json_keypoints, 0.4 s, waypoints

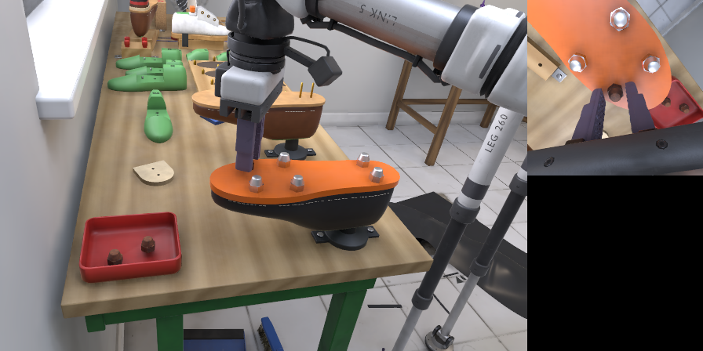R 729 -195 133, 0 0 -100, 76 65 0, 25. Camera 998 189 395, -52 -67 -53, -82 56 10
{"arm": {"points": [728.9, -195.3, 253.4, 711.4, -209.4, 133.4, 745.9, -180.1, 133.4]}}

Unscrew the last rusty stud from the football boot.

{"arm": {"points": [728.5, -194.8, 248.2, 711.5, -209.3, 128.2, 746.0, -179.9, 128.3]}}
